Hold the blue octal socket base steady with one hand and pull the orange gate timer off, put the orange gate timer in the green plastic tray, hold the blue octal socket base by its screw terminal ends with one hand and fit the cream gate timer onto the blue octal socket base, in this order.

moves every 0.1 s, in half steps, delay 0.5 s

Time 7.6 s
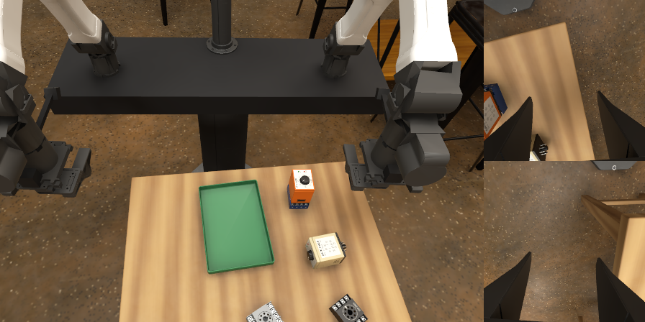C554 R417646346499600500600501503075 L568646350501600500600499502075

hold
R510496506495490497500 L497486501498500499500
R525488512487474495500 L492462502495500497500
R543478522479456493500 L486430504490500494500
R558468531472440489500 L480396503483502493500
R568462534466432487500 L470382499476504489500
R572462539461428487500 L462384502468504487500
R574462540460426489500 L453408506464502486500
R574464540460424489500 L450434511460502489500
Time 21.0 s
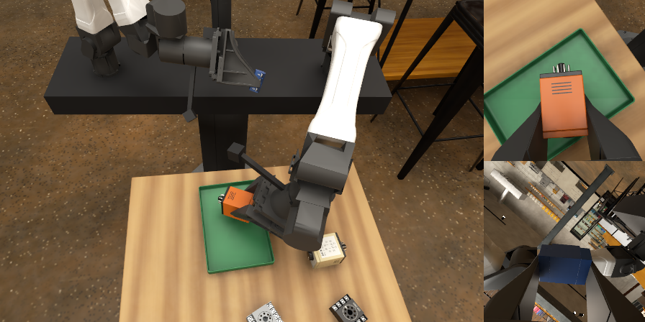C554 R515617386599503490507552585051 L500655331453586519531496595039

hold
L498510503502500501536
L499504502
L497504501500500500500
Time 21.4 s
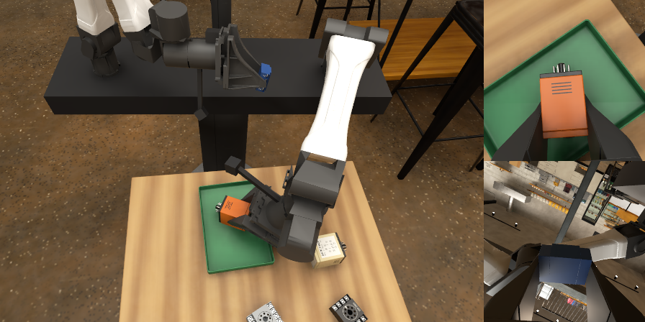C554 R517617388600498493508532595051 L499659330452586519532497595039

L496500502
L499478502
L500452504500502500500
L506420506492512502500
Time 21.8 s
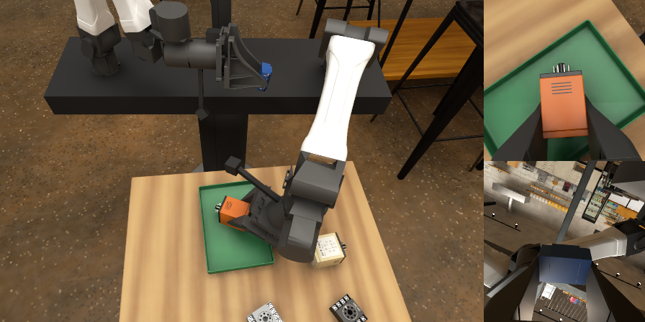C554 R517617388600498493508531595051 L500659330452586518531497595059

L514396499479524504500
L528404495465544505500
L542430494458556506500
L553454496453564506500
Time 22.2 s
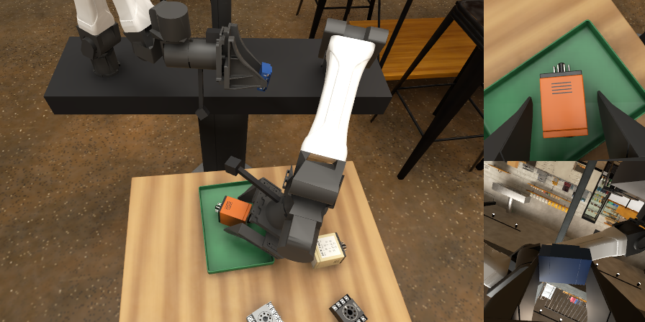C554 R517617388600498493508531595051 L500658330452586519532497595075

L559466494451568505500
L558472492452572503500
L556476491453572501500
L557480489456572500500
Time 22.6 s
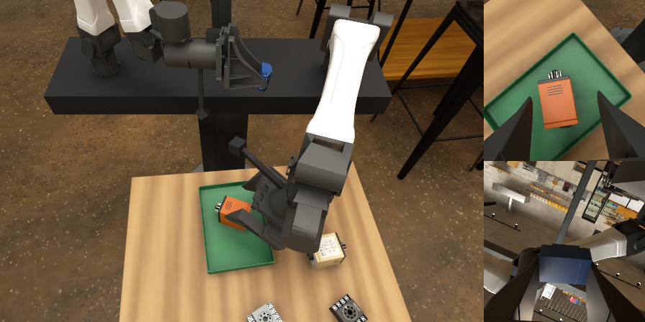C554 R517617388600498493508531595051 L502647331454587519547506588075

L560490488459572500500
L562494485460574498500
L558500483463574497500
L559502481464574495500
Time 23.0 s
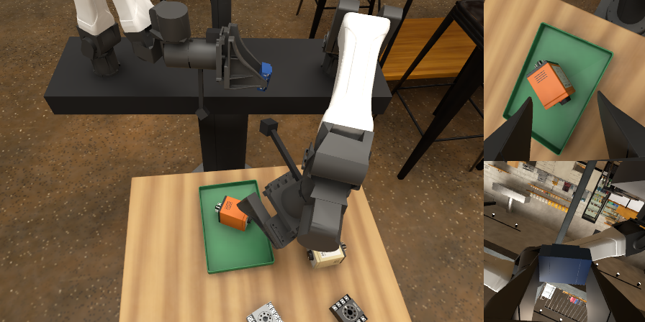C554 R517617388600498493508531595051 L512643331459590515577526558075

L560504479466574495500
L561510477469576494500
L563510474470576492500
L564514468470576492500
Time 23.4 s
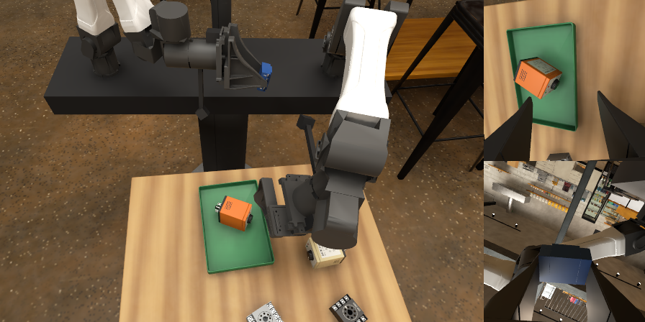C554 R517617388600498493508531595051 L521642330463593509593535513075

L565516463471576490500
L566516457471578490500
L565516454472578489500
L561514454475572488500
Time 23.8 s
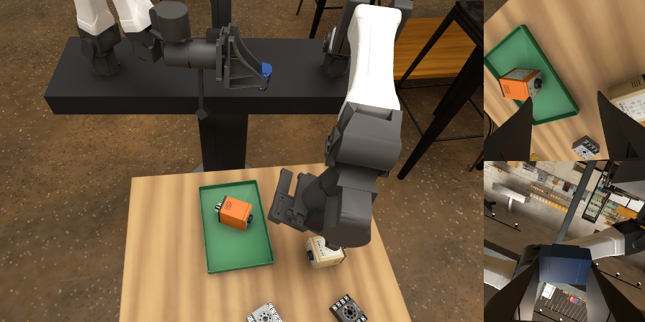C554 R517617388600498493508531595051 L531642326469595505588531464075

L553516459479566488500
L544516467484554491500
L536516477491542492500
L526514487494526494500
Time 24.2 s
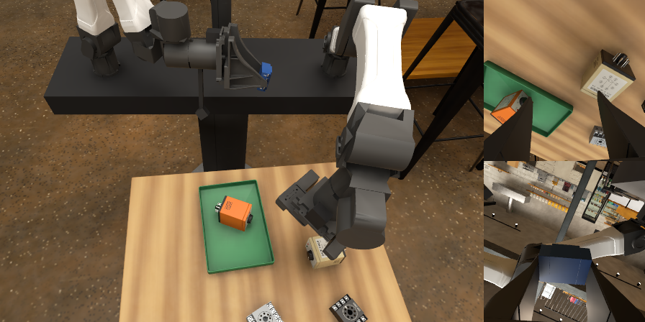C554 R517617388600498493508531595051 L540643322474597502568519429075

L515512495
hold
hold
L495514497500500500500
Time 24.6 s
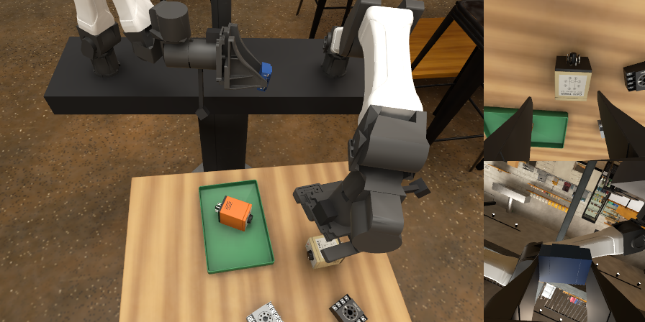C554 R517617388600498493508531595051 L549645314480598497532503405075

L483532497502500501500
L475552500
L465570501504498500500
L464578503
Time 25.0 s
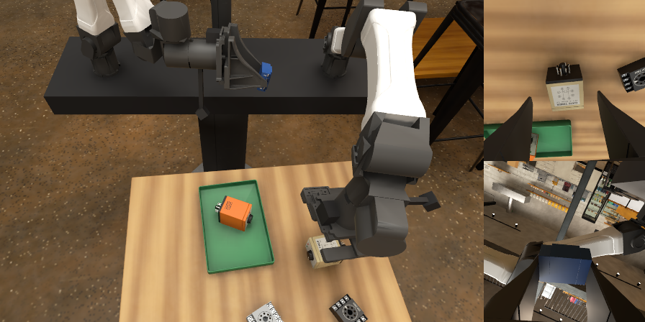C554 R517617388600498493508531595051 L551647313482598497524502403075

L468574503505500499500
L477560503
L486546501
L490532501
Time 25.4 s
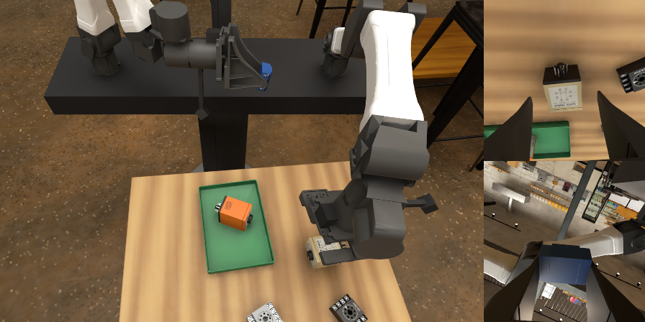C554 R517617388600498493508531595051 L549650312481598496524501403075

hold
hold
hold
L498516503501500498489
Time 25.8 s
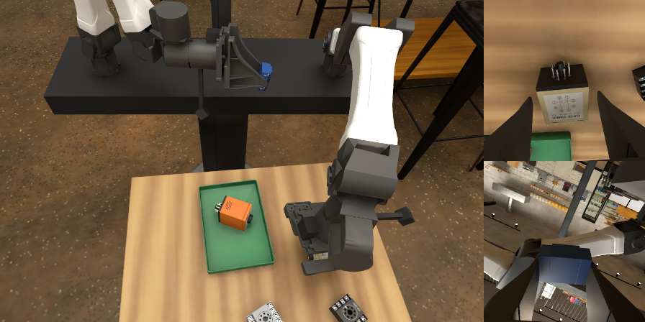C554 R517617388600498493508531595051 L544659312481598497524502403075

L498514503500500500500
L498512503501500503500
L496506502501500503460
L496502500501500503460
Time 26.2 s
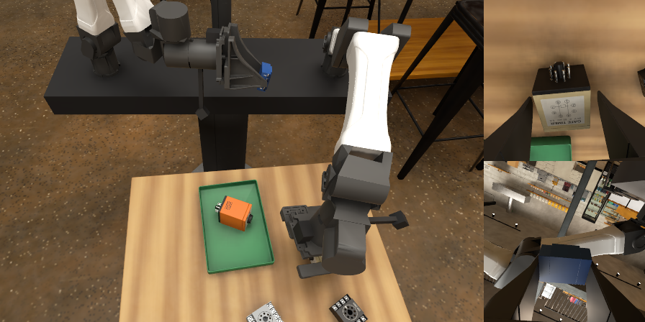C554 R517617388600497493508531595051 L543661311481598497524502403075

L498500499499498502490
L496500500499500502490
L498496499499498502490
L500478500
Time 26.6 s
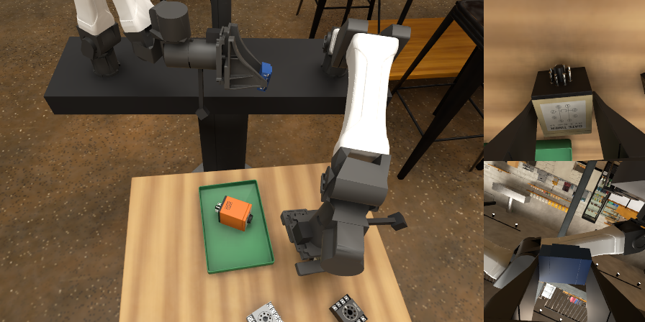C554 R517617388600497493508531595051 L543662312481598497524502403053

L497456505501492498500
L495446513505470496500
L494444515504448493500
L490456517503432490500
L487468523503424490500
L487472523501420489500
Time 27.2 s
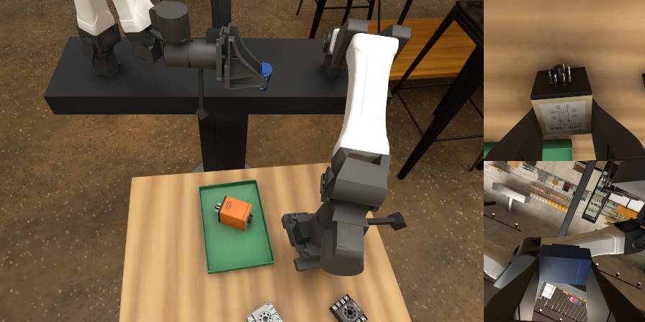C554 R517617388600497493508531595051 L543662312481598498525503403049

L489474528501418489500
L489478531501418489500
L490482534501418489500
L491486532499418490500
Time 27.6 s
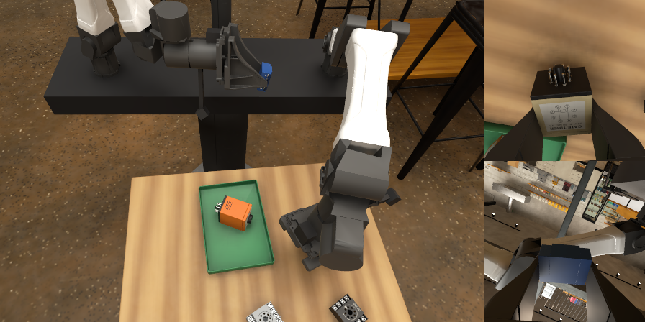C554 R517617388600497493508531595051 L542657317487599499558507419049

L493486533497418489500
L491486532494418490500
L491484532493418492500
L490484534492416491500
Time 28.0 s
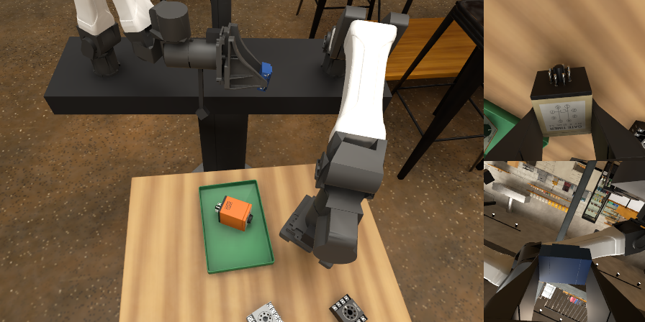C554 R517617388600497493508531595051 L541656322494600498590504456049

L490484534492418491500
L490486533489418491500
L491486532486418492500
L493488533484418491500
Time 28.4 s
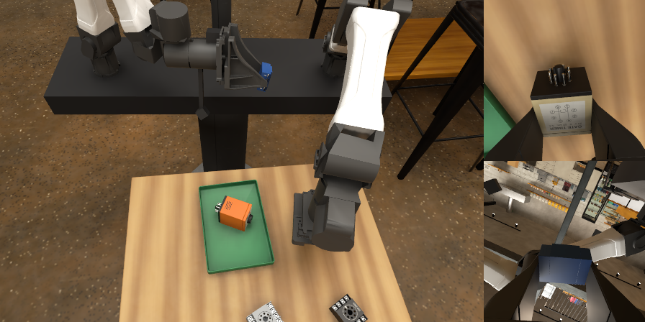C554 R517617388600497493508531595051 L540656329502600497600498503049

L493488533484420491500
L494496531483426493500
L493504528485436494500
L495518520489454496500
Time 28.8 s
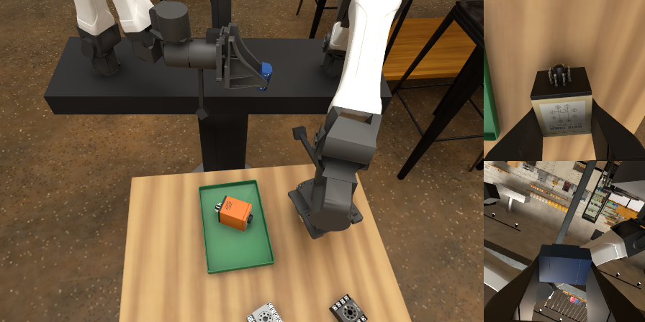C554 R517617388600497493508531595051 L538656335510599495586494550049

L498530512492472498500
L499530506
L499522502
L498514499496498500500
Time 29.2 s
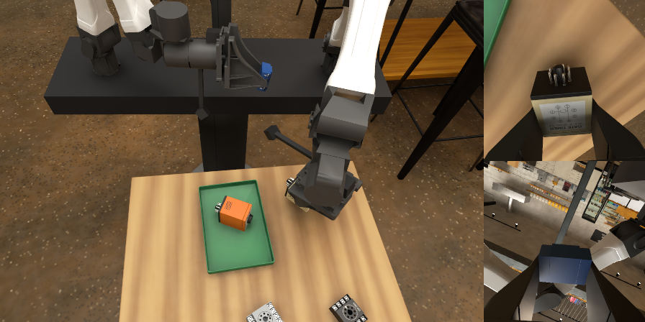C554 R517617388600497493508531595051 L538656340516598494559495580049

hold
hold
L498504499498500499526
L500502500500500500500
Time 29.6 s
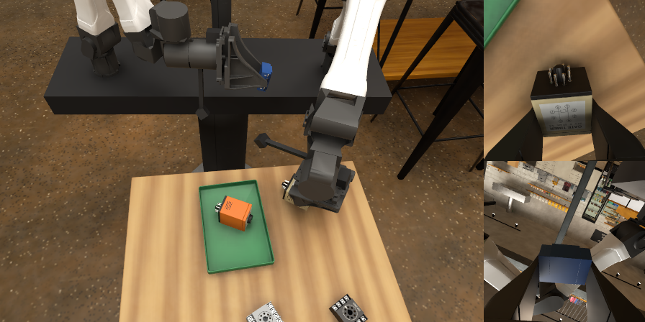C554 R517617388600497493508531595051 L537662343518598494545497589049

hold
L498502499502500501500
L497500501508502509500
L495500501517502519500
L494500499528504532500
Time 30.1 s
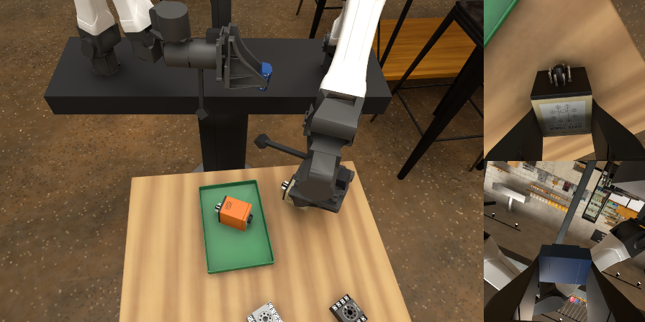C554 R517617388600497493508531595051 L537662342519598494545497589062

L496500500535502543500
L495500501538500554500
L494498503537498560500
L493496501532496562500
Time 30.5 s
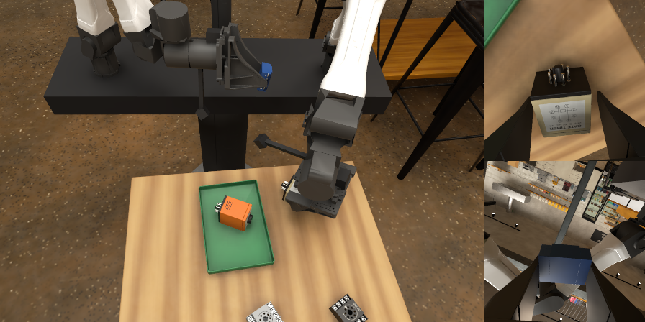C554 R517617388600497493508531595051 L537662343516599497546496589075

L494496499525494558500
L495496497518492549500
L497498498513492542500
L497498498509494533500
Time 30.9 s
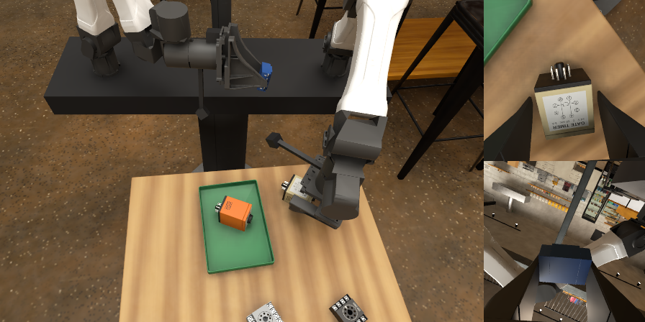C554 R517617388600497493508531595051 L536661343491598516548490587075

L497500498507494525500
hold
L499502497502498508500
L501502498
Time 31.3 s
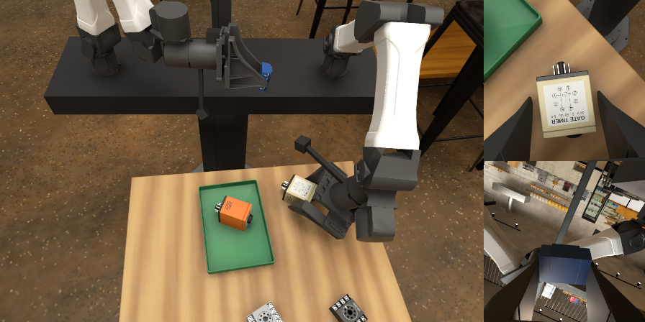C554 R517617388600497493508531595051 L535660343460587528548494588075

hold
L502504501503498502489
L501506505504498500500
L503510511508498498500
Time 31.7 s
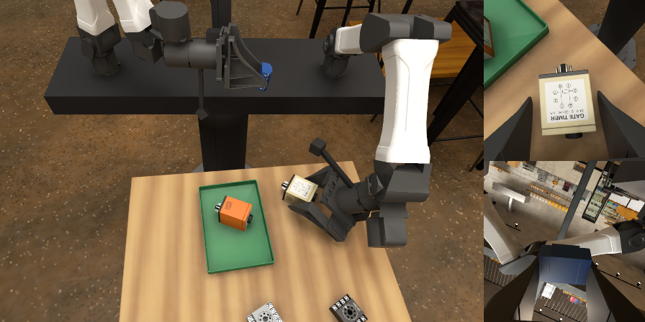C554 R517617388600497493508531595051 L534660343449581529546497589075

L505512515511498497500
L506512517512498495500
hold
hold
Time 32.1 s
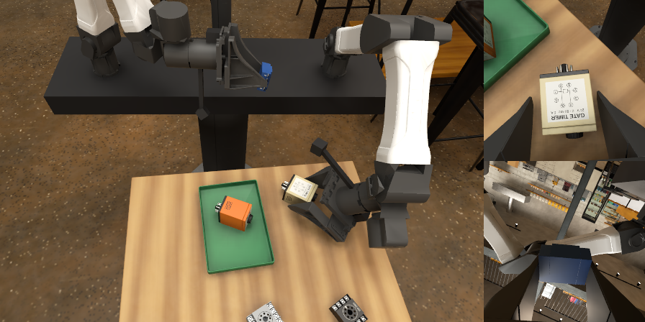C554 R517617388600497493508531595051 L535660343448580529546497589064

L505510512508498498500
L503510511508498498460
L503510511508498498460
L504510509505498499460
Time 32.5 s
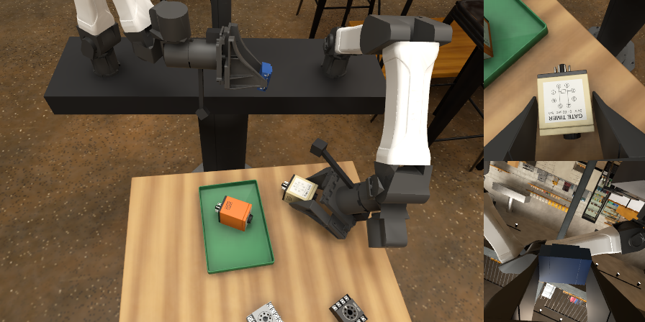C554 R517617388600497493508531595051 L535660344449580531546495589064

L504510509505500499490
L504498509505500499490
L503476506503500499490
L504446509502498501500
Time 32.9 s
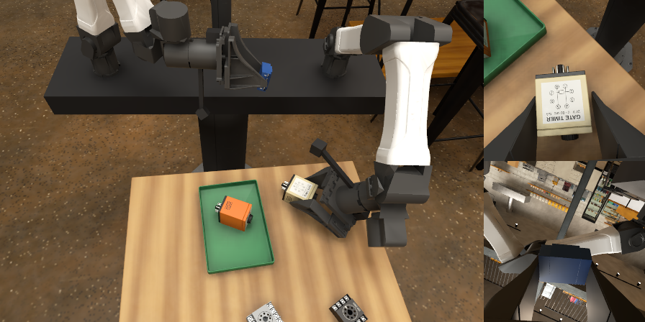C554 R517617388600497493508531595051 L535660344449580531545494589050

L510412515495496504500
L521390528490488510500
L532388553486480517500
L541402574485474522500
L546416584486472524500
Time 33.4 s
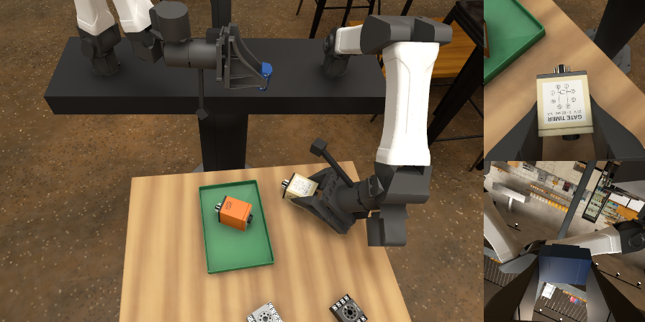C554 R517617388600497493508531595051 L535659345449579533545492589049

L547424587483470525500
L548426589481468526500
R515488495 L542428588478470522500
R533490487499500495500 L533432583479472520500
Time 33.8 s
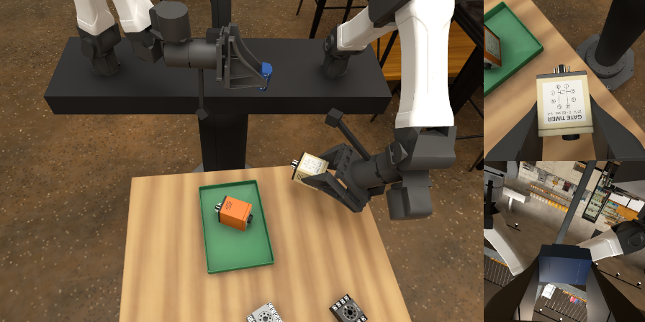C554 R517617388600497493508531595051 L540643352442578522537501593049

R552494477500502496500 L513440570481476517500
R570496471500504496500 L488454553488482514500
R572496470500504496500 L471466534
R565496470501504498500 L466478520
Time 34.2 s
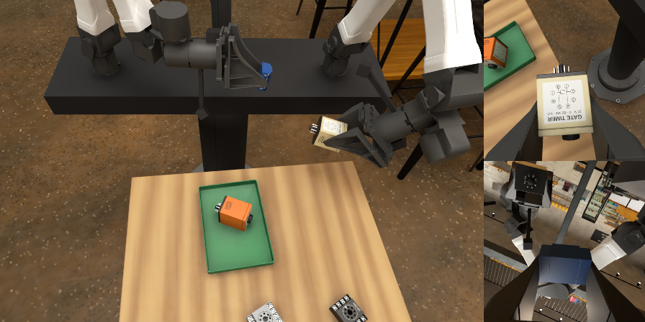C554 R518617388600497493508531595051 L549632367430571504519513597049

R547498478 L470484508
R530500487 L480488503497498505500
L488490500
hold
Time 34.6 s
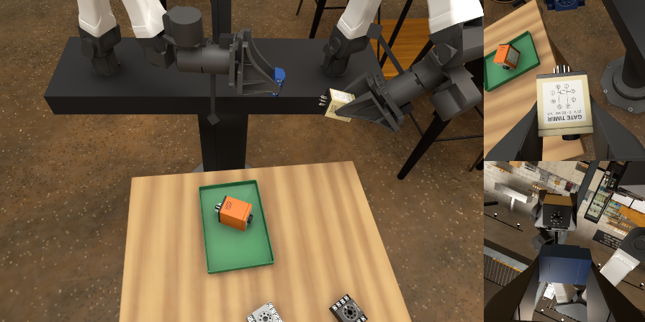C554 R525618384600497491509531595051 L551625376427567491508522597049

hold
L479486500500498504500
L468482500501498505500
L462480502
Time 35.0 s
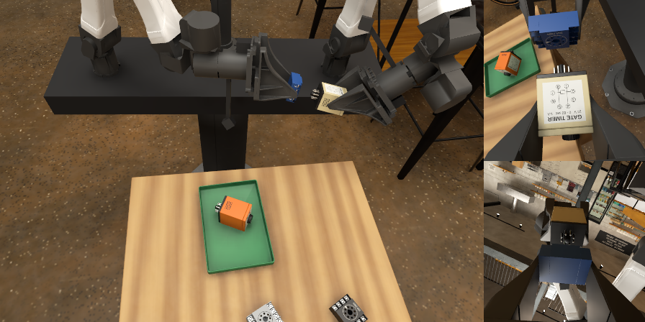C554 R532618381599496490510531595051 L547624378426567490507523597049

L465482501501498505500
L472484500
L477486501
R507498499501500498500 L480482503502500508500
R506498501 L481480505503500511500
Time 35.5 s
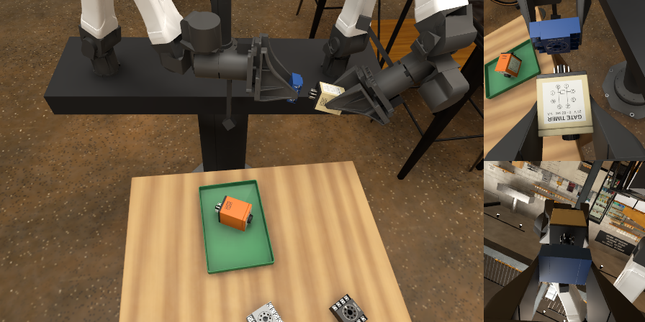C554 R532618381599496490510531595051 L544623378426567490507522597049

R510498503 L480476507504500514500
R510500503 L480474507504500516500
L480474507
R510500503498498499500
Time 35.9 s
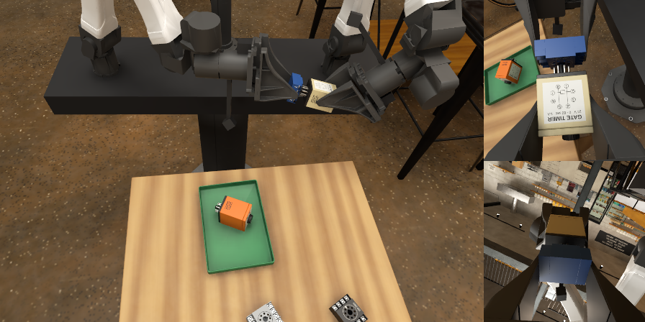C554 R532618381599496490511530595051 L541622378426567491507521598049

hold
hold
R514502508500498500500 L461458517508500526500
R518502513500496500500 L442442525511500536500
R524504518500494500500 L431424532516502548500
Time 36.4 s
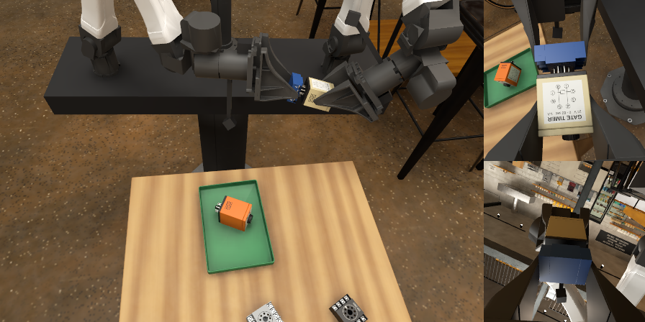C554 R533618381599496490511530595051 L540621379425566492507520598049

R531506522499492502500 L425406538522502559500
R537508528499490502500 L418392543526502568500
R542510531501488503500 L411378546530500577500
R545512535 L410370550532500581500
R546512536 L407364550535500584500
R546512536 L406358552536500587500
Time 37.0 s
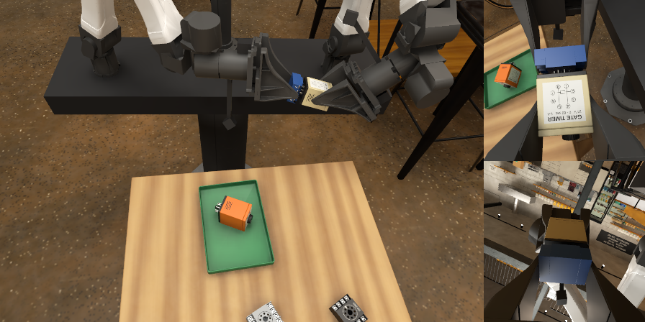C554 R533618381599496490511530595051 L538621379425565492507520598049

R546514536500486504500 L410356552537498588500
hold
hold
hold
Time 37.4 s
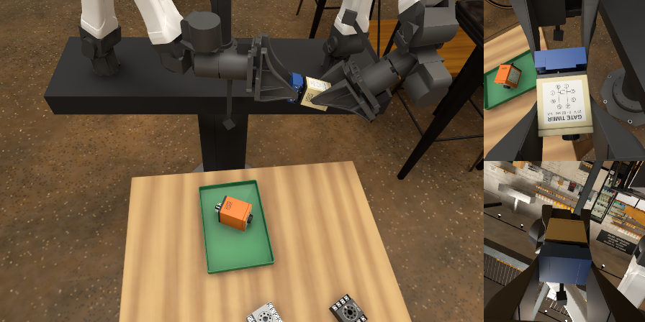C554 R533617381599496490510530595051 L537620379424564493507520598049

R540512530501490503500 L425376543534498574500
R533508523501492503500 L440396533527496561500
R525506517499494502500 L454418524521496549500
R519504511499496502500 L468440516515496534500
R510502506500498500500 L483460509509496521500
R504500500498500499500 L498482499502496508500
R497498494498502499500 L513502489497494494500
R492496491 L526518483491494483500
R491496488498504499500 L527520481492496482500
L526520483
R492496493
hold
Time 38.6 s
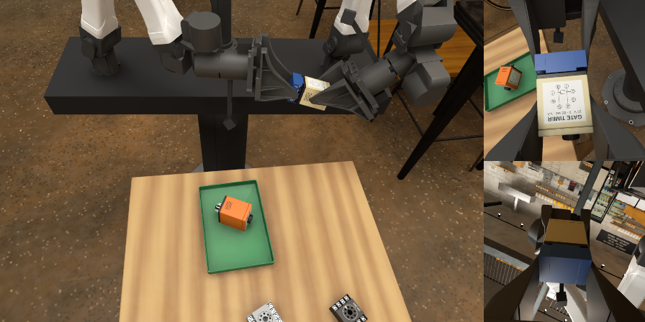C554 R533617381599496490511530595051 L538621379425566491507521598049

R494496494498502499524 L522516485
R498498499498500499500 L508502493497498494500
R503500502 L495488501500500504500
R503500502 L486480504501500510500
R500500500498500499500 L491482500498500508500
R477498503 L504494493491506504500
R451496509499498502500 L514504487483514502500
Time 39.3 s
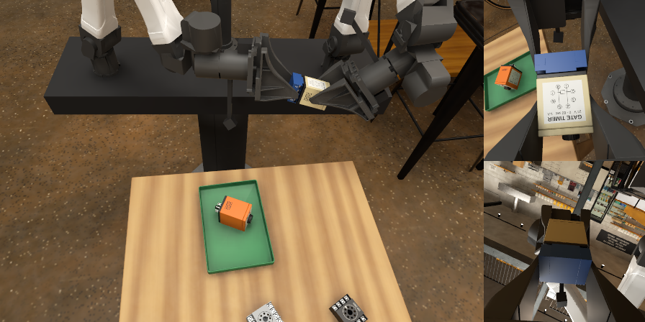C554 R532617380599496489512530595056 L538621378426567491507521598049

R421490513 L514510476468528500500
R406478511 L509514464453540498500
R411478511497500501500 L501514457442550497500
R427486511499500502500 L495514456437554497500
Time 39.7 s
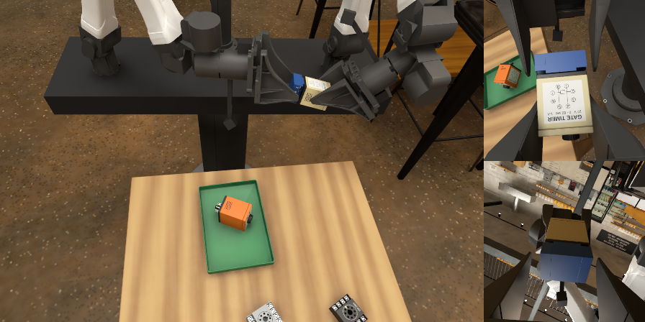C554 R532617380599495489512530595075 L538621379426567491507520598049

R454498508 L490512457435556497500
R475504504 L488512456434558499500
L486510455436558500500
L484510456436558500500
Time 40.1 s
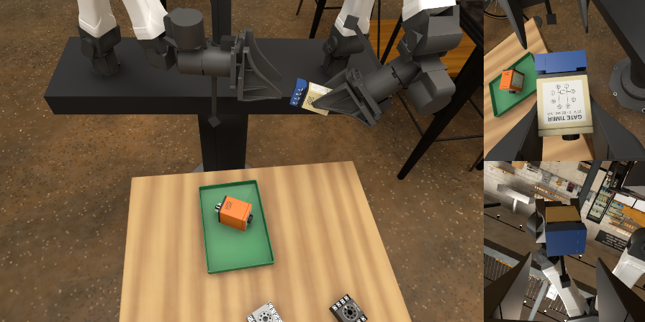C554 R520616382599496490511530595075 L540624376426567492525538589049

L484510456435558502500
L484512456435558502500
L485512457434556504500
L485512457434556504500
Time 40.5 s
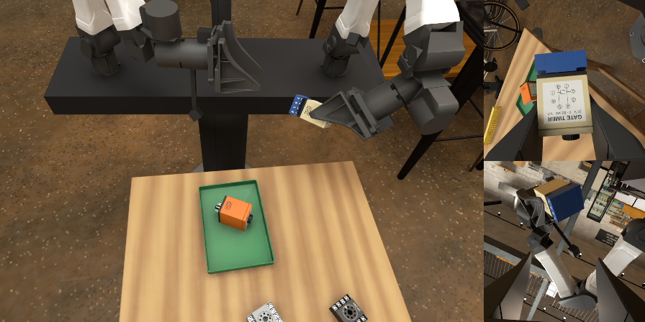C554 R513615383599496490511530595075 L540628369426567492552564556049

L483512458434556504500
L484512456433558501500
L484510456432558503500
L484510456434558504500
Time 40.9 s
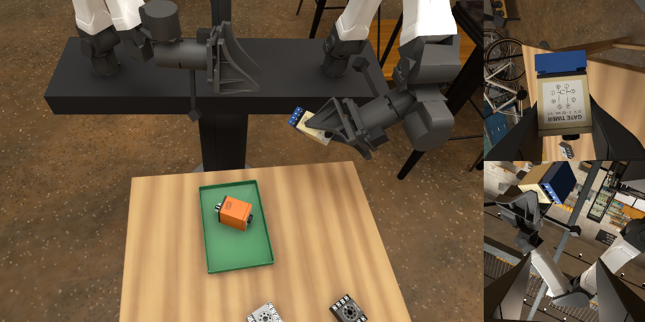C554 R513615383599496490511530595075 L538632363425566493566575508049

L482512455434556504500
L482512455434556504500
L481514457431556504500
L483518458431556504500
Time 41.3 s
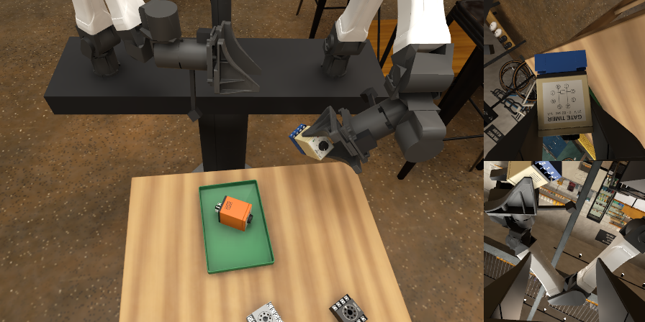C554 R513615383599496490511530595075 L537635356424565494561567458049

L483530458437552506500
L484544463446546506500
L486556476463532504500
L489558491
